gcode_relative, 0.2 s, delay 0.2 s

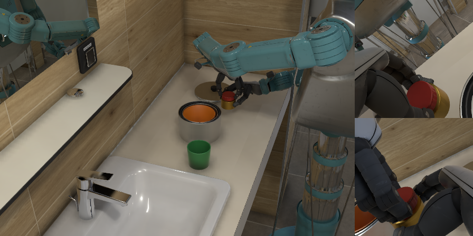R 408 13 996, 31 87 -38, 94 -33 -1, 51, tips 16 14 124, 22 80 126, 4 80 125. L 408 20 1031, 0 0 -100, 98 20 0, 45, tips 16 -15 124, 21 -75 125, 4 -76 126. Base. Camera -221 1474 1960, 43 -72 -55, -87 -50 -3

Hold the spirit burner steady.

T1 G91 G1 X0.0 Y0.0 Z0.0 A0.0 B0.0 C0.0 S36.2
T2 G91 G1 X0.0 Y-0.4 Z-0.2 A0.0 B0.1 C2.6 S53.8
T2 M100 (thumb) 0.0 3.4 0.1
T2 M100 (index) 0.3 -5.2 0.1
T2 M100 (middle) -0.2 -4.8 0.2
